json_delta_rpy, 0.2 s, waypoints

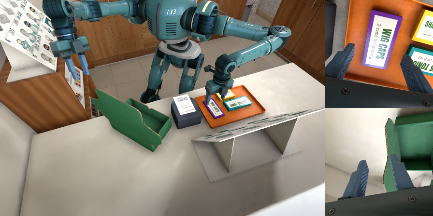R 636 -27 315, 27 25 -93, -96 3 -28, 36. L 298 402 77, 0 0 -100, -78 62 0, 74. Base. Camera 895 500 717, -52 -36 -78, -52 85 -4

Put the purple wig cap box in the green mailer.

{"right": {"position": {"x": -0.1, "y": 0.0, "z": -0.1}, "rotation": {"roll": 0.0, "pitch": 0.0, "yaw": 0.1}}, "left": {"position": {"x": 0.6, "y": 1.0, "z": -7.5}}}
